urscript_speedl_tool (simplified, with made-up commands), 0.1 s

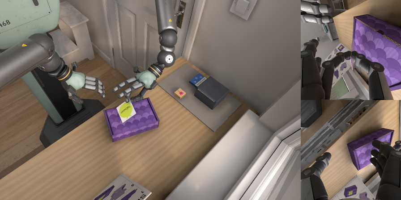R -221 697 483, 44 90 1, 88 -43 19, 93, tips 0 -56 145, 23 55 147, 0 54 147, -23 55 147. L -55 688 463, -64 47 -60, 50 85 13, 0, tips 0 8 144, 23 -78 145, 0 -5 146, -23 -79 145. Base. Camera 1608, 4 83 56, 100 -5 0

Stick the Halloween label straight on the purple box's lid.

right: speedl(in_tool([0.000, 0.000, 0.000, 0.00, 0.00, 0.00]), a=5)
right: rq_move(67)
right: set_thumb([0.000, 0.000, 0.000])
right: set_index([0.000, 0.000, 0.000])
right: set_middle([0.000, 0.000, 0.000])
right: set_ring([0.000, 0.000, 0.000])
left: speedl(in_tool([0.004, 0.000, -0.004, 0.00, 0.00, 0.00]), a=5)
left: rq_move(255)
left: set_thumb([0.000, 0.000, 0.000])
left: set_index([0.000, 0.000, 0.000])
left: set_middle([0.000, 0.000, 0.000])
left: set_ring([0.000, 0.000, 0.000])
set_base([0.000, 0.000, 0.00])
